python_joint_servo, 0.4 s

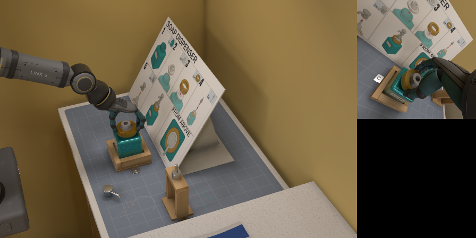R joints 23 0 22 117 -8 28 14, 490 -6 110, -1 1 -100, 99 -15 -2, 49, tips 13 8 104, 20 70 105, 5 70 105. Torso joints 446. Base. Camera 230 -1149 1069, 27 73 -63, 94 -35 -1
arm.servo_j([0.406, -0.004, 0.388, 2.040, -0.145, 0.483, 0.244])
arm.gripper.move(0.049)
arm.move_thumb(0.013, 0.008, 0.104)
arm.move_index(0.020, 0.070, 0.105)
arm.move_middle(0.005, 0.070, 0.105)
torso.move(0.446)
base.move(0.000, 0.000, 0.000)

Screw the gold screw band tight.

arm.servo_j([0.202, 0.195, 0.450, 1.824, -0.800, 1.086, 1.648])
arm.gripper.move(0.035)
arm.move_thumb(0.014, 0.027, 0.102)
arm.move_index(0.019, 0.059, 0.104)
arm.move_middle(0.005, 0.059, 0.103)
